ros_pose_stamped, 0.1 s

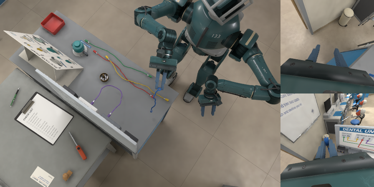R 606 5 1447, 81 42 -41, 47 -88 1, 13. L 446 268 1060, 45 42 -79, 67 -74 -1, 47. Base. Camera 935 126 2431, -25 -16 -95, -59 81 2
right_pose: {position: {x: 0.6061, y: 0.0052, z: 1.4472}, orientation: {x: -0.813, y: -0.206, z: -0.529, w: 0.126}}
right_gripper: {position: 0.0125}
left_pose: {position: {x: 0.4459, y: 0.2678, z: 1.0602}, orientation: {x: -0.882, y: -0.340, z: -0.303, w: 0.120}}
left_gripper: {position: 0.0470}
base: {forward: 0.0000, left: 0.0000, turn_left: 0.000}

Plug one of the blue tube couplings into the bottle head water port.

right_pose: {position: {x: 0.6061, y: 0.0053, z: 1.4472}, orientation: {x: -0.813, y: -0.206, z: -0.529, w: 0.126}}
right_gripper: {position: 0.0003}
left_pose: {position: {x: 0.4459, y: 0.2680, z: 1.0603}, orientation: {x: -0.882, y: -0.340, z: -0.303, w: 0.120}}
base: {forward: -0.0001, left: -0.0002, turn_left: 0.000}
